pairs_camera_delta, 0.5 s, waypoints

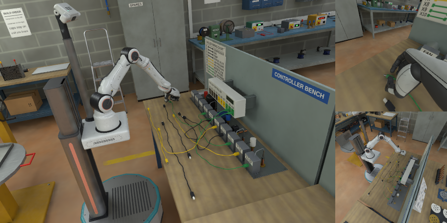R 19 -98 2077, -18 66 73, 77 -37 52, 4, tips 24 48 154, 26 85 157, 9 61 106, -14 57 94, -31 56 84. Base. Camera 912, -11 -88 -47

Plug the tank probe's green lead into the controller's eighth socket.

position x=+2 y=+14 z=+10 rotation rx=+0.2 ry=-0.4 rz=-0.6 grip=-1 thumb thumb_x=+0 thumb_y=+0 thumb_z=+1 index index_x=+0 index_y=+0 index_z=+0 middle middle_x=+0 middle_y=+0 middle_z=+0 ring ring_x=+0 ring_y=+0 ring_z=+0 little little_x=+1 little_y=+0 little_z=-1 | base forward=+0 left=+0 turn_left=+0.0
